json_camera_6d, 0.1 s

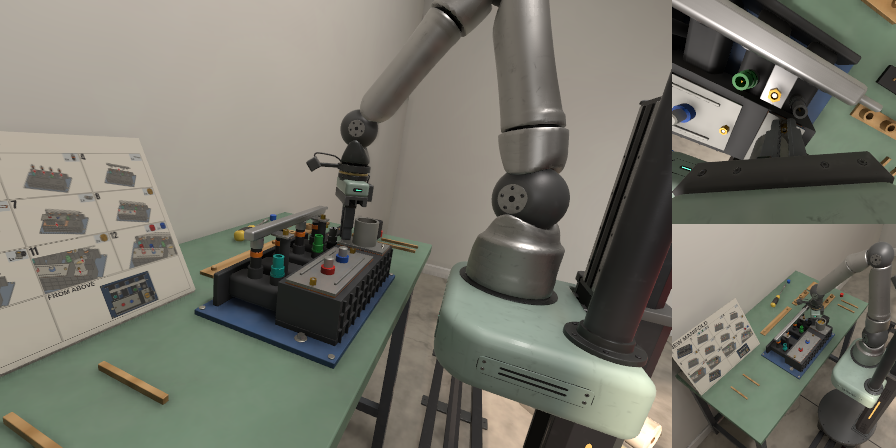R 21 20 732, -12 96 26, -17 -27 95, 9. Base. Camera 311, 12 -96 -26
{"arm": {"position": [0.021, 0.020, 0.732], "rotation": [-0.979, -0.069, -0.191, -0.166, -0.274, 0.947], "gripper": 0.009}, "base": [0.000, 0.000, 0.000]}

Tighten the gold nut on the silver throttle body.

{"arm": {"position": [0.022, 0.021, 0.734], "rotation": [-0.988, -0.140, 0.073, 0.106, -0.246, 0.964], "gripper": 0.000}, "base": [0.000, 0.000, 0.000]}
